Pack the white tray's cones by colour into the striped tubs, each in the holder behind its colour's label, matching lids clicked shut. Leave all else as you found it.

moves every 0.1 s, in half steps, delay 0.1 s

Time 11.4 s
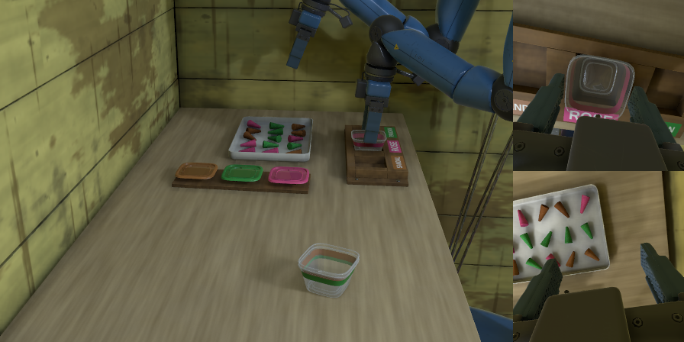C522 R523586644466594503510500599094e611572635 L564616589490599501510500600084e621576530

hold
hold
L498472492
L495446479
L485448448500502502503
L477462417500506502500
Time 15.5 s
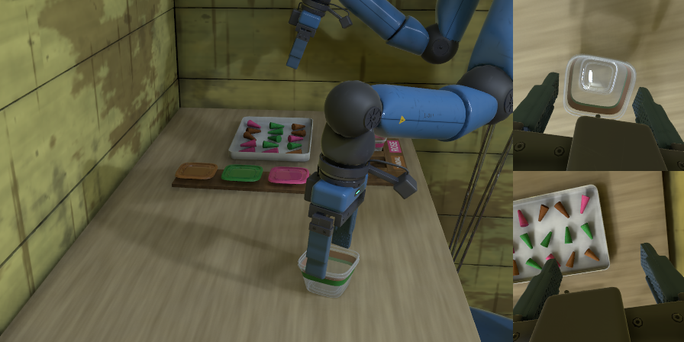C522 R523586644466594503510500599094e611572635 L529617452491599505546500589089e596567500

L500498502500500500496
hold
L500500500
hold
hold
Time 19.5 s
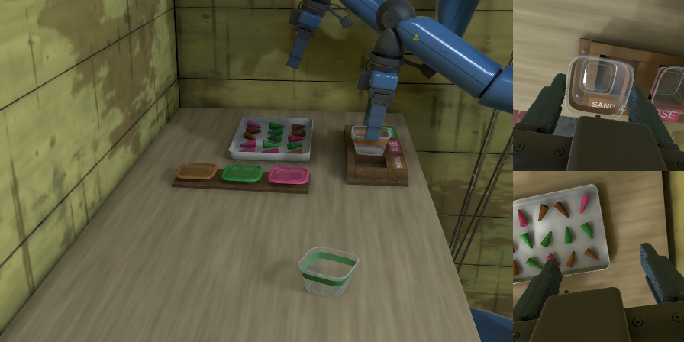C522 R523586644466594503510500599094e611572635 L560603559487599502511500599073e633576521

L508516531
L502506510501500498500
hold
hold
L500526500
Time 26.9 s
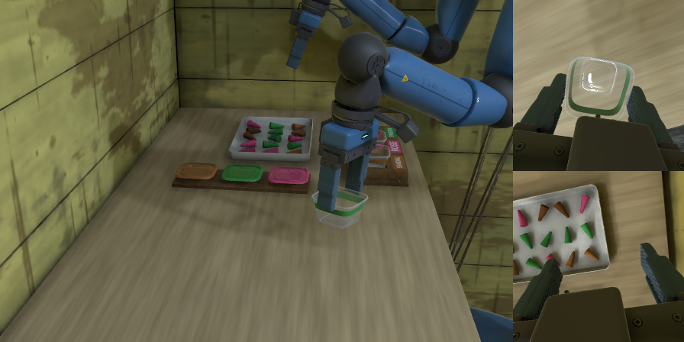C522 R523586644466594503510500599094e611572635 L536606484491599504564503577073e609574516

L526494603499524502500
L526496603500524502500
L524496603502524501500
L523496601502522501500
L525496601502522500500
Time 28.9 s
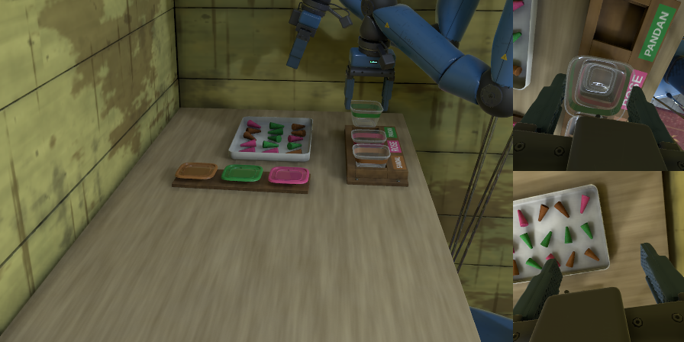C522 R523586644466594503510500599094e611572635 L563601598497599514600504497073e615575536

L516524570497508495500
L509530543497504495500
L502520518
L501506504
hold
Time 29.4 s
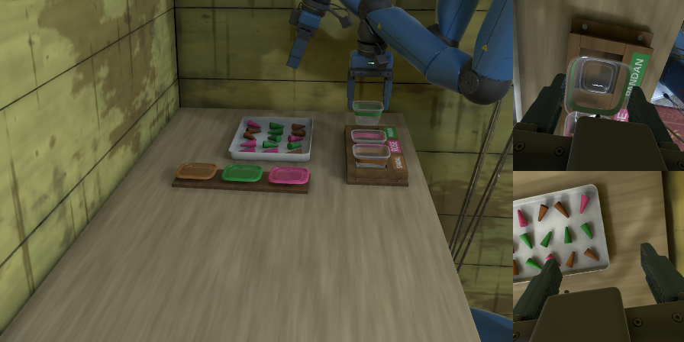C522 R523586644466594503510500599094e611572635 L567607614501599510599500490073e611572546

L500500500500500500500
hold
L500504500
L500526500
L500548500
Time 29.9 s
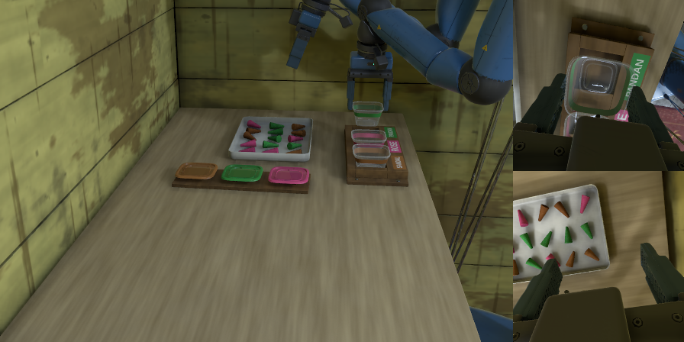C522 R523586644466594503510500599094e611572635 L567607614501599510599500490073e611572546

L500546500
L500530500500500500513
L500514500
hold
hold
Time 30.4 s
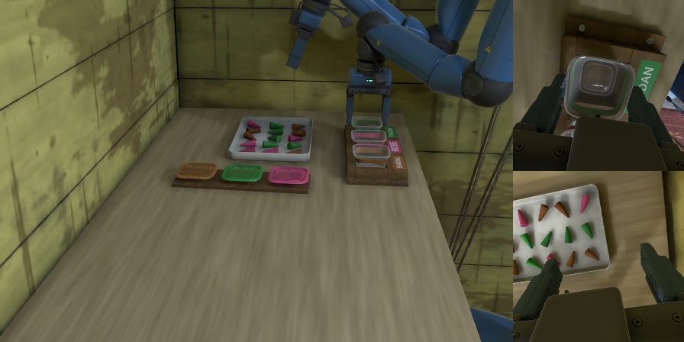C522 R523586644466594503510500599094e611572635 L567617614501599510599500490073e612573544

hold
hold
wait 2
R490524494500498492460 L495472495500498500500
R481550488500494484460 L488446486500496500508
R474566486500490477460 L469448467500486498500
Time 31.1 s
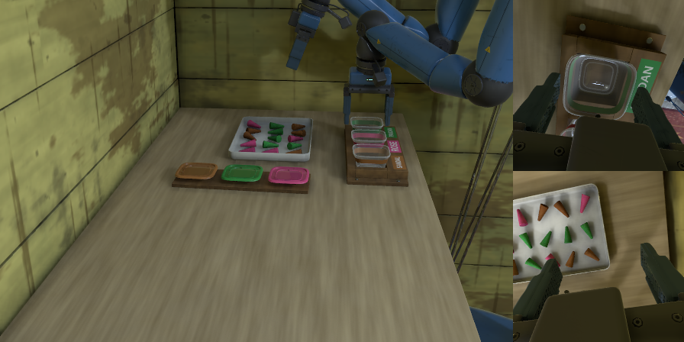C522 R522588643468595503509500600094e610572635 L566614614501599510600500491086e612573544

R472572486501486473500 L450462449499474496500
R469574485499486471500 L444474442500466498500
R471572485499486471500 L447482443498464500500
R478564487499490478460 L449488445498464500500
R485550491499494486460 L449490445500464500500
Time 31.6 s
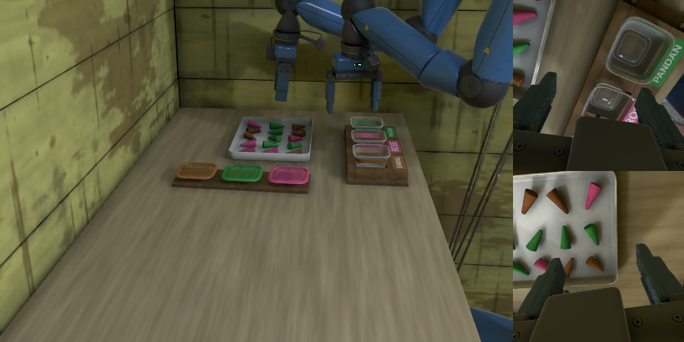C522 R514608639493600501497499600077e596566634 L554604601500599510599499515094e608573542

R493528496499496494467 L451492444500464500500
L451494444500464500500
L449496445498464500500
L447496445498464500500
L447496445498466500500
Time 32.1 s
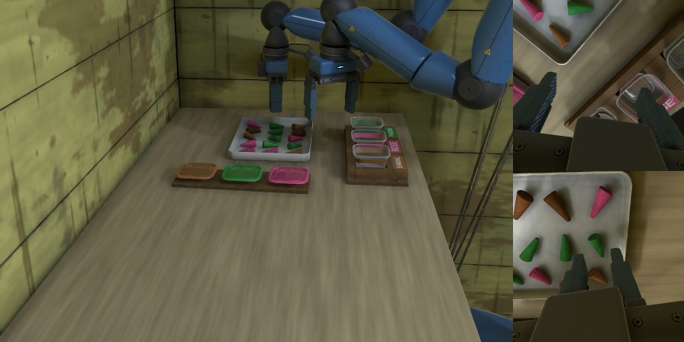C522 R512615638500600500494500600030e592564634 L540603585497600509587498549094e604573539

L449496445498466499500
L449494445498464499500
L449494445498464499500
L448496443498464499500
L447494443498464499500
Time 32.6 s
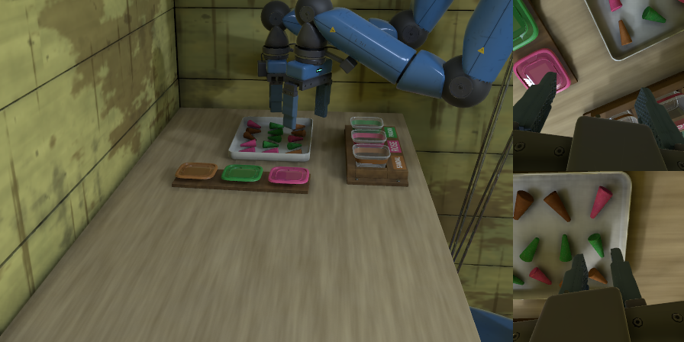C522 R512615638500600500494500600030e592564634 L526601569496600507566498575094e597571537

L449496445498464499500
L449496445497464497500
L449498445497464497500
L449498445497464497500
L447502443497466495500
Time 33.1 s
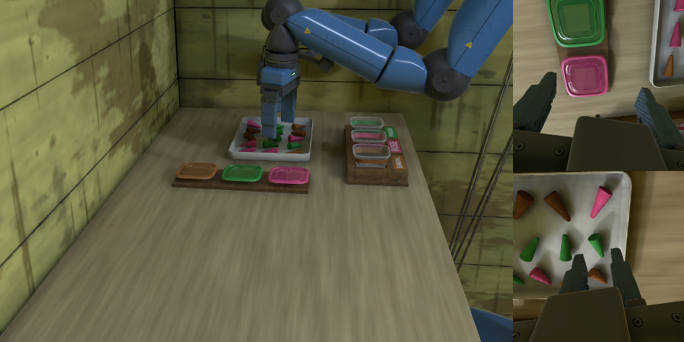C522 R512615638500600500494500600030e592564634 L511601554497600503535498594094e587567534

L444506442497468495500
L452516448497476497500
L463522458498488500500
L480516476
hold
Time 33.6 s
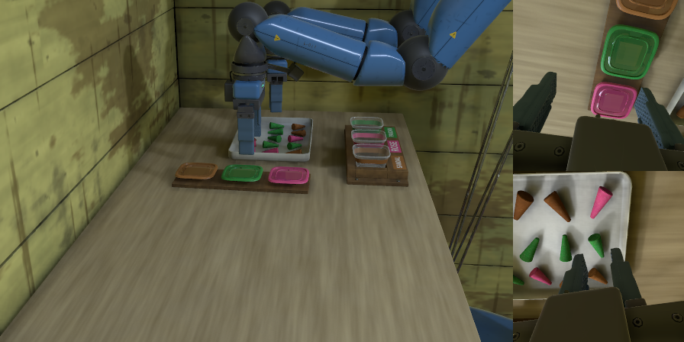C522 R512615638500600500494500600030e592564634 L497604539501600500511500599094e575561530

L500498502500500500500
hold
hold
R501532498500498500500
R503560497500496500500 L502500500
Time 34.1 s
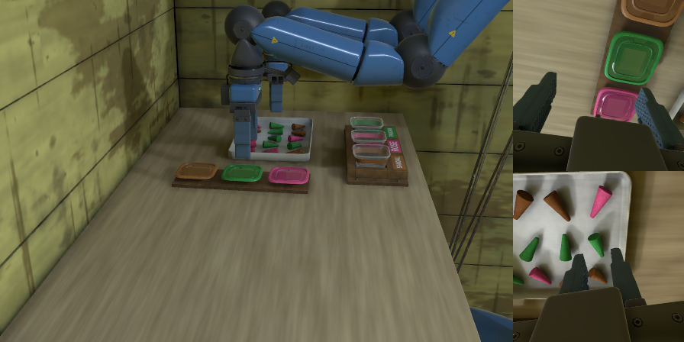C522 R512615638500600500494500600030e592564634 L497605538500600500511500599094e575560530

R501556498
R500534500500498500485
R500516500
R502506500
hold
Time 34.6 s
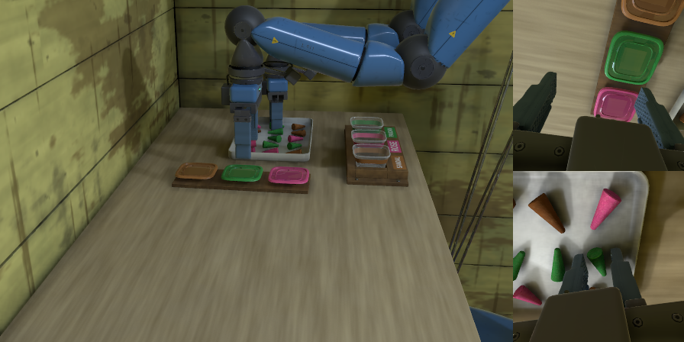C522 R512627638500600500491500600030e592564634 L497605538500600500511500599094e575560530

R500500500
R500500500
hold
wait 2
R506472499
R515444494500502500500
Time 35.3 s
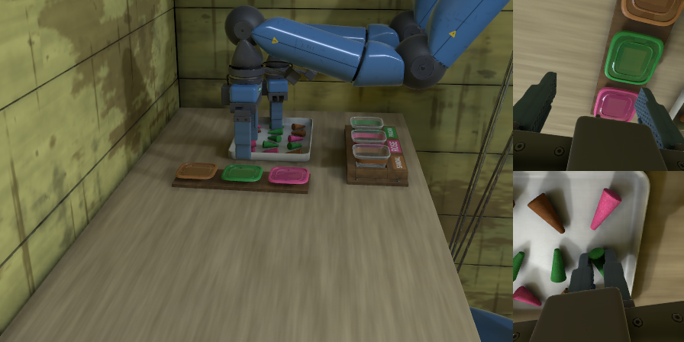C522 R512627638500600500491500600016e592564634 L497605538500600500511500599094e575560530

R541440481500504502500
R569448470501508504500
R586460464501510506500
R592472462501510506500
R595480462499510504500
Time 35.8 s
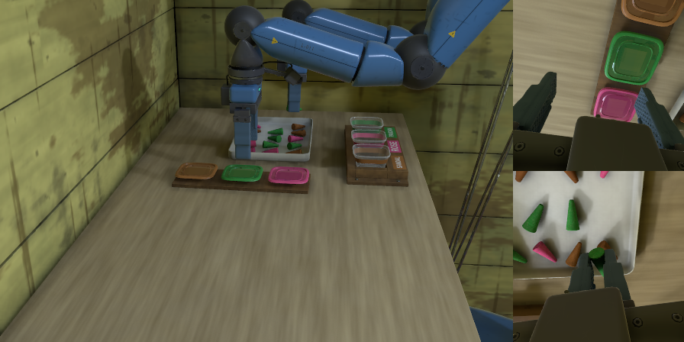C522 R526613632496600501497499600016e606571632 L497605538500600500511500599094e575560530

R595484460499508504500
R595488460500508506500
R595492460500510506500
R593502460499510504500
R586516464499508504500
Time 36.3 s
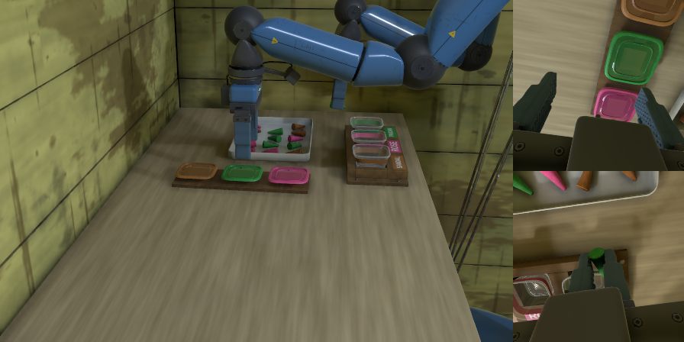C522 R552608621490600501506499600016e633576631 L497605538500600500511500599094e575560530

R560542475500506502500
R532564488
R514566497
R502554500498500500505
R500530500
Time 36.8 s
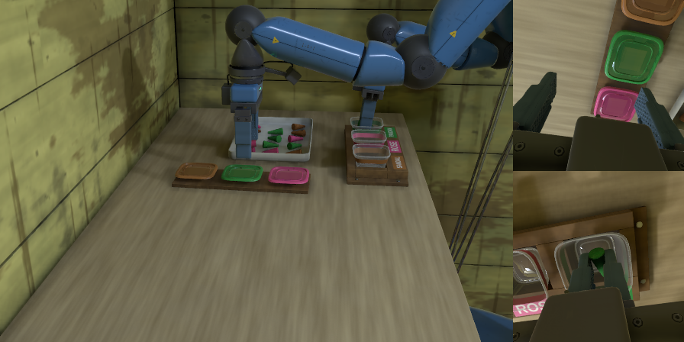C522 R566621615488599502510499599016e649575635 L497605538500600500511500599094e575560530

R502508500
hold
hold
hold
hold
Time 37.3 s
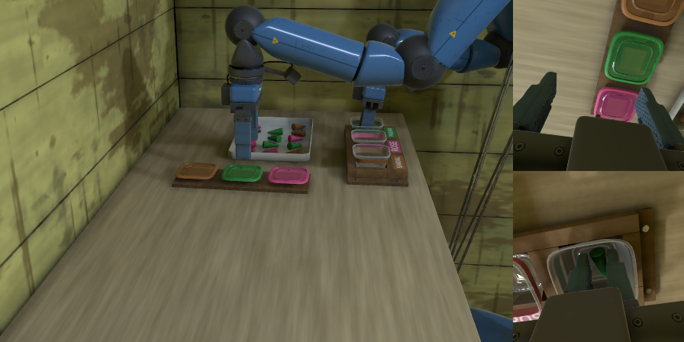C522 R566624615488599501510500599021e650575635 L497605538500600500511500599094e575560530

R498468500
R496436499
R483430498501494498500
R467440498501488496509
R435462498500482494500
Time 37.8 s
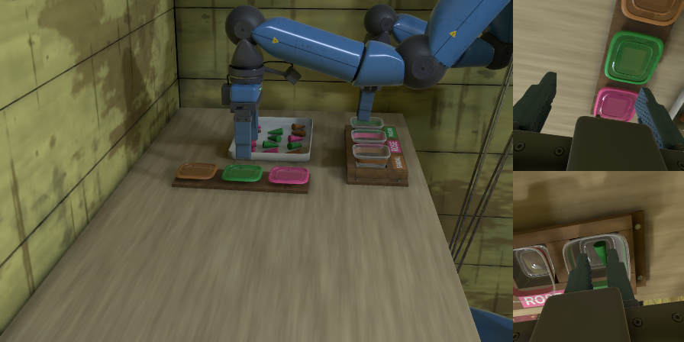C522 R563612615489599501507499600021e646576634 L497604538500600500511500599094e575560530

R410486496502474491500
R400502494502470491500
R398512495502470491500
R400520494500470494500
R408524494500472494500
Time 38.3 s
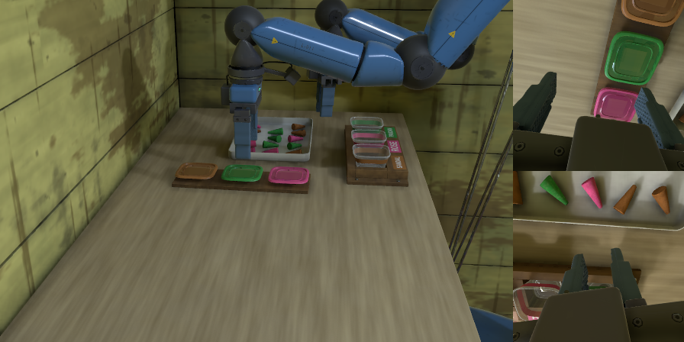C522 R538611614497600501481499598030e618574628 L497605538500600500511500599094e575560530

R429532495501480496500
R452538498500488498500
R477526500498494500500
R494508500
hold
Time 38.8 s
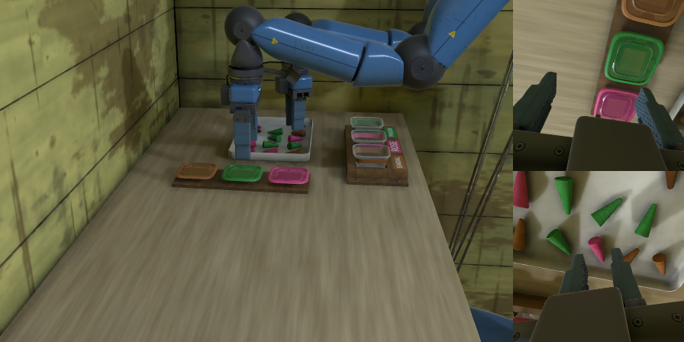C522 R523618613500600500467500595030e602569626 L497605538500600500511500599094e575560530

hold
hold
hold
R500524500
R501544498
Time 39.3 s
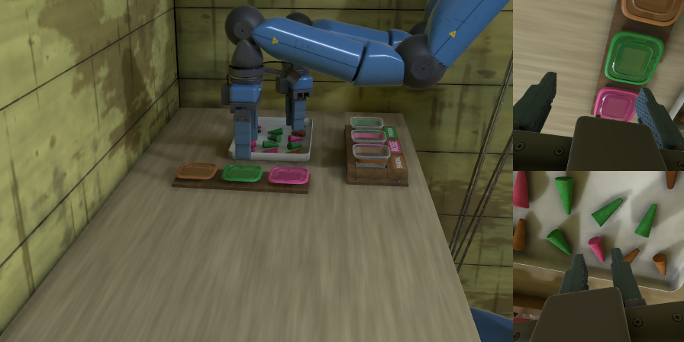C522 R523619613500600500468500595030e602569626 L497605538500600500511500599094e575560530

R502538500
R502522500500500500484
R502510500
R500504500
hold
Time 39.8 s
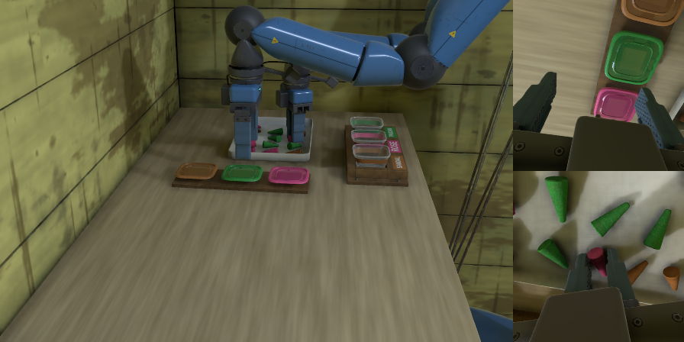C522 R524627613500600500468500595016e603569626 L497605538500600500511500599094e575560530

hold
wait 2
R503472497500502500500
R513446493500504500500
R536440479501512504500
R561446464501520506500
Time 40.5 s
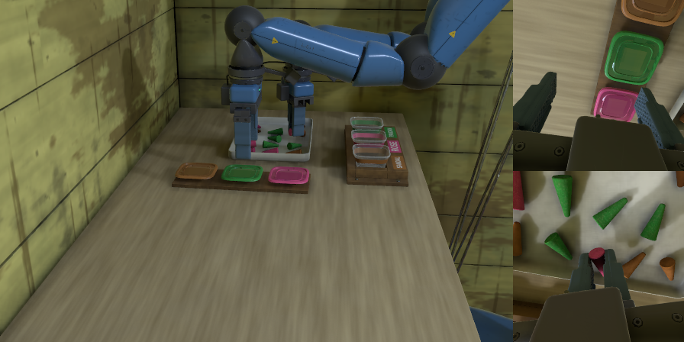C522 R525621612500600500469500595016e603570626 L497605538500600500511500599094e575560530

R578458456500524506500
R585472452500526506500
R589482451500528506500
R587488451500528506500
R585498452498526507500
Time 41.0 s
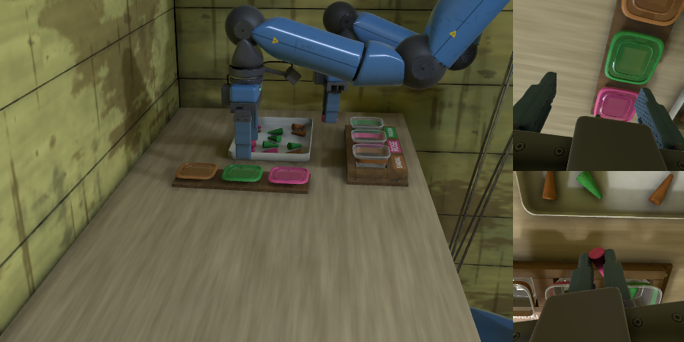C522 R545610600493600501491498600016e621575626 L497605538500600500511500599094e575560530

R579512455498522507500
R556538467499514504500
R531558482498508500500
R511562495
R502552500500500500505
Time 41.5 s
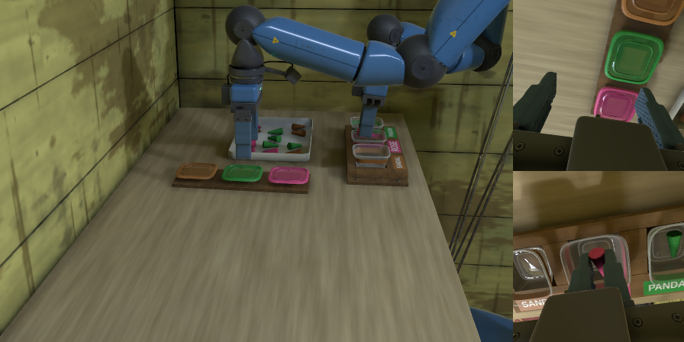C522 R563617590488599502509499600016e636576631 L497604538500600500511500599094e575560530

R500530500
hold
hold
hold
hold
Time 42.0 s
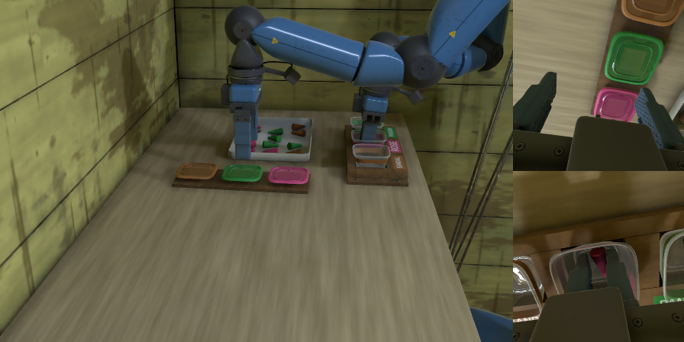C522 R563625590488599502509499600021e637576632 L497605538500600500511500599094e575560530

hold
hold
R500470500
R498438500
R485430500500502498500
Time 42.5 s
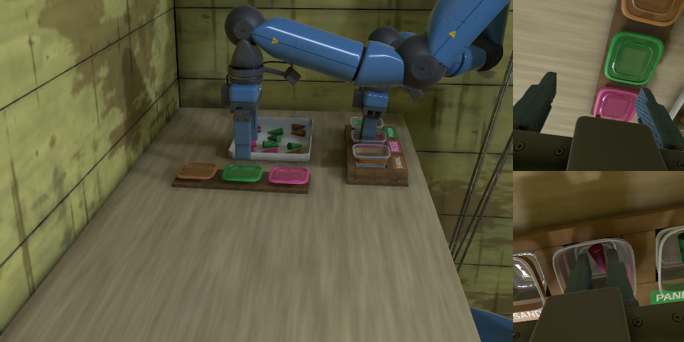C522 R563620590488599501509500600021e637576632 L497605538500600500511500599094e575560530

R468440498499504496504
R439462495499506494500
R414484493498508492500
R403500491498508492500
R402512494500508492500
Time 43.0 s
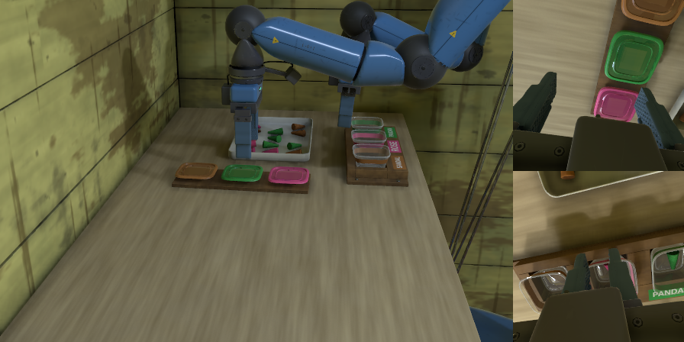C522 R547609589493600501514500599025e622575624 L497605538500600500511500599094e575560530

R403520493500510492500
R410526494499510494500
R429532495499506496500
R454536497500504498500
R477524498
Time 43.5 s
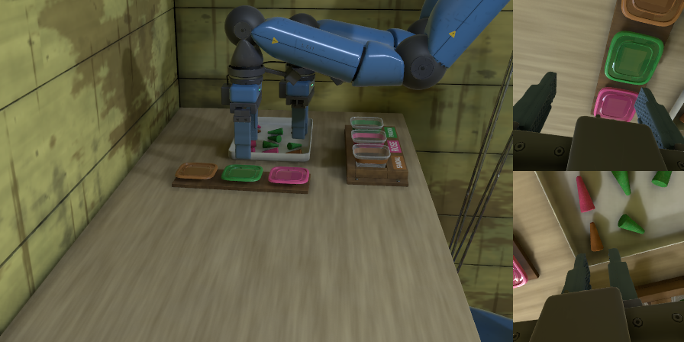C522 R524616587500600501521499598025e599566617 L497605538500600500511500599094e575560530

hold
R502500500
hold
hold
hold
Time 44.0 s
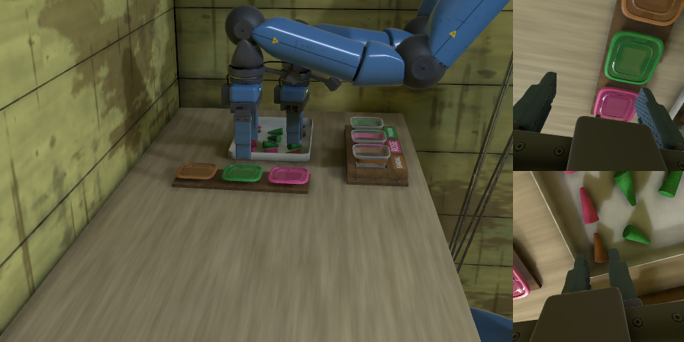C522 R522618587500600500522500598025e596565616 L497605538500600500511500599094e575560530

R498524500500498500505
R499546502500496500500
R500540502
R502522500498500500489
R502510500
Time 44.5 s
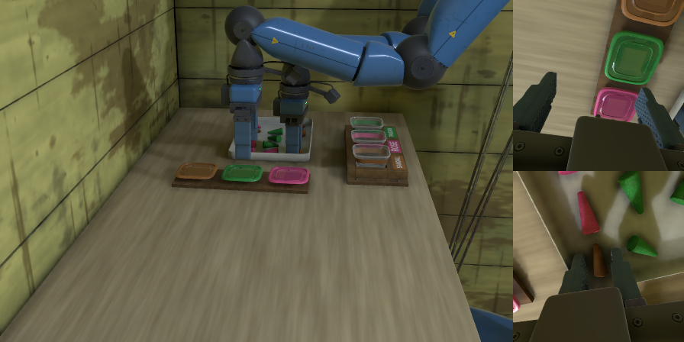C522 R522626587500600500520500598030e596565616 L497605538500600500511500599094e575560530

R500504500500500500500
R500500500
hold
hold
hold
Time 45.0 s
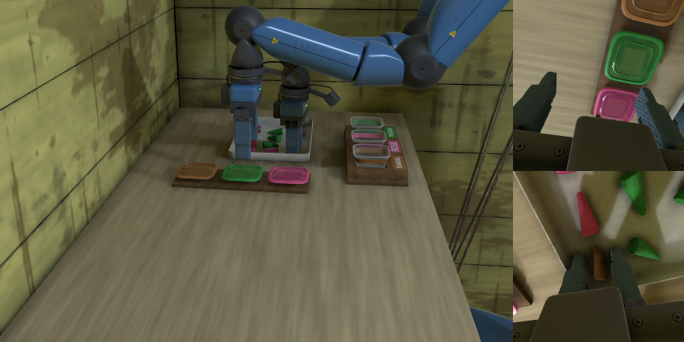C522 R522627587500600500521500598030e596565616 L497605538500600500511500599094e575560530

hold
hold
hold
R504470499
R513442493500498500500
R538436478500496500500
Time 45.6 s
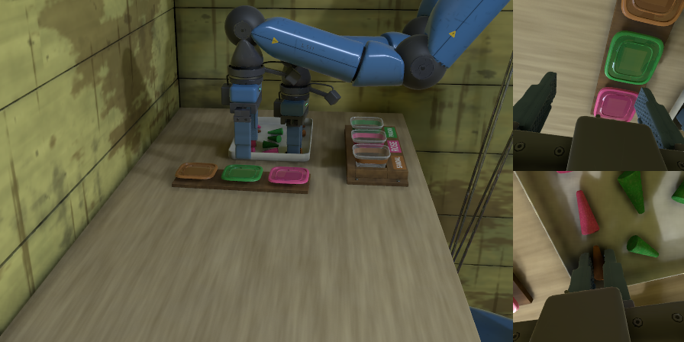C522 R522624587500600500521500598015e597565616 L497605538500600500511500599094e575560530

R563444464500494500500
R581458455500494500500
R589470451500494500500
R591480450501494498500
R591486450501494498500
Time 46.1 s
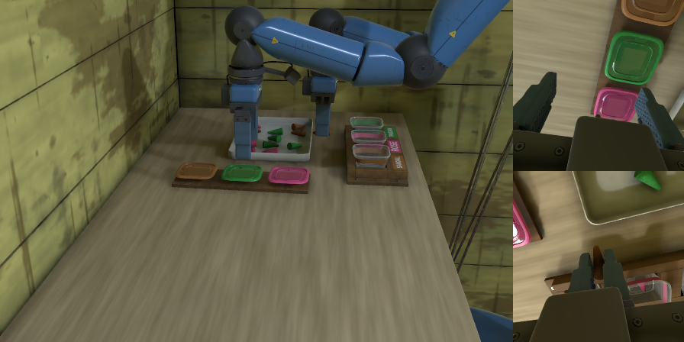C522 R539610578499600500515500599015e608570616 L497605538500600500511500599094e575560530

R587498451500494498500
R579516455500494498500
R554544470
R527566485500498500500
R511566493
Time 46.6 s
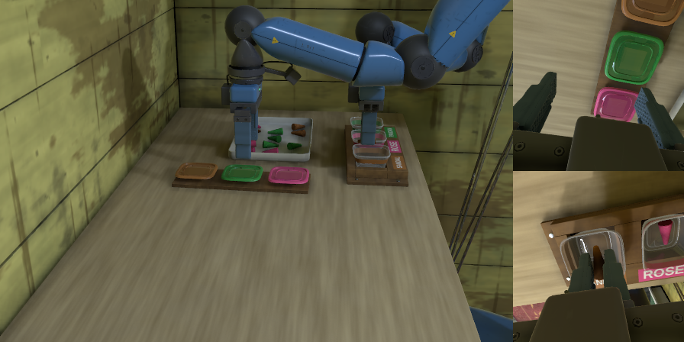C522 R561613566500600501511499599015e619573616 L497605538500600500511500599094e575560530

R502554500498500500506
R500530500
hold
hold
hold
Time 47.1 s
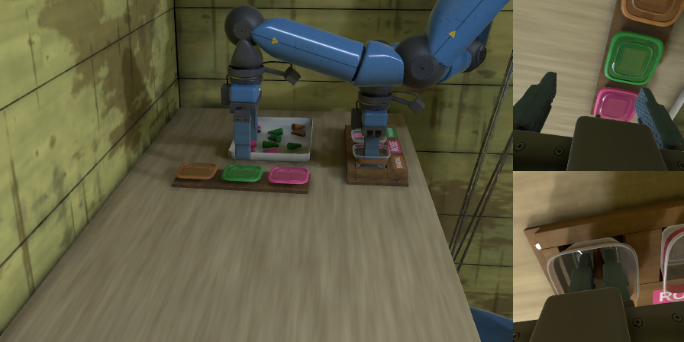C522 R562625565500600500510500599015e622574618 L497605538500600500511500599094e575560530

hold
hold
hold
R500466500
R496434501
R482430509
